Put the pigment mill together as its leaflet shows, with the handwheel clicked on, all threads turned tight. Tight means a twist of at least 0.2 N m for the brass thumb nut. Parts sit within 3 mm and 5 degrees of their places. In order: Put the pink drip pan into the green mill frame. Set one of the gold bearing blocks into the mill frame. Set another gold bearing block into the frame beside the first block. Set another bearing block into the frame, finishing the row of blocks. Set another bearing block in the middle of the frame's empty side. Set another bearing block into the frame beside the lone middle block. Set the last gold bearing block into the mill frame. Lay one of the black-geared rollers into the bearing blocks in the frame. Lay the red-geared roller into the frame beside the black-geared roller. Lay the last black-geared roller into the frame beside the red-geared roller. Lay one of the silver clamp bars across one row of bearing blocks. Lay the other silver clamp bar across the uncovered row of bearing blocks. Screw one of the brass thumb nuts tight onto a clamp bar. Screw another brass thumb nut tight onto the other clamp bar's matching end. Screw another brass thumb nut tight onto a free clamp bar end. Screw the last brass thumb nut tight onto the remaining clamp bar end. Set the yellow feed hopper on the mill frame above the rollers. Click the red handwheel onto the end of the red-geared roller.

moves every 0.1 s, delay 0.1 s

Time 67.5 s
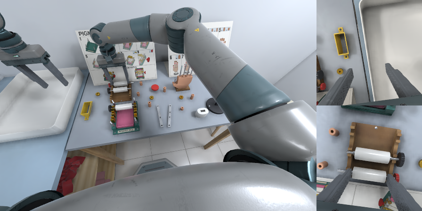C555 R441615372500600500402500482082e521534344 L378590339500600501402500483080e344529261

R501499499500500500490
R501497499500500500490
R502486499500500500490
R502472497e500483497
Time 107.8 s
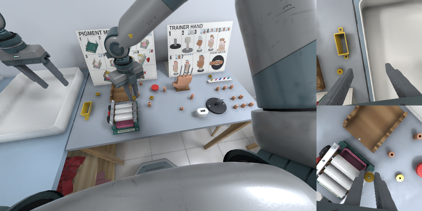C555 R469606333499600499587501549024e540490332 L378590339500600501402500483080e344529261

R502499499500584499500
R502499499500584499500
R502499499500583499500
R502499499500553499500e484489486
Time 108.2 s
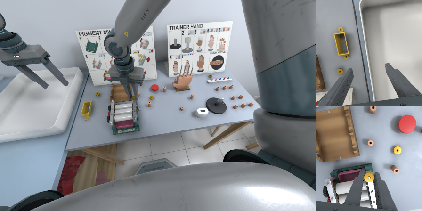C555 R469606333499600499593501463024e531481323 L378590339500600501402500483080e344529261

R502499499500504499510e504507508
R502499499500459500509e520522526
R502499499500432500500
R501499500501421500500
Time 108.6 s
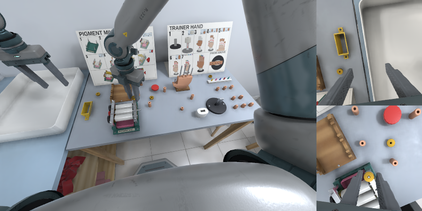C555 R469607333499600499597500476033e534484326 L378590339500600501402500483080e344529261

R501499500501418500500
R500499499501417500500
R501499500500417500500
R501499500500417500500
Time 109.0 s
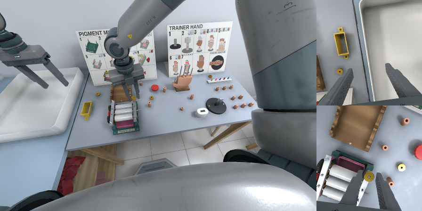C555 R469607333500600500580500560033e541494335 L378591339500600501402500483080e344529261

R501499500500416500500e514533520
R501499500500416500500
R501499499500416500500e510528515
R501500499500416500500
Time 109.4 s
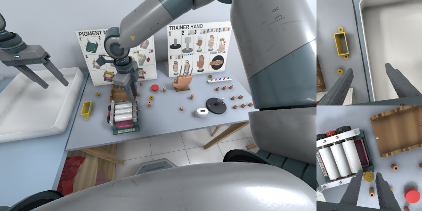C555 R469606333501600500503500600033e546503341 L378590339500600501402500483080e344529261

R502500499500416500500
R502500499500417500500e507525511
R502499500500418500500
R501499499500420500500
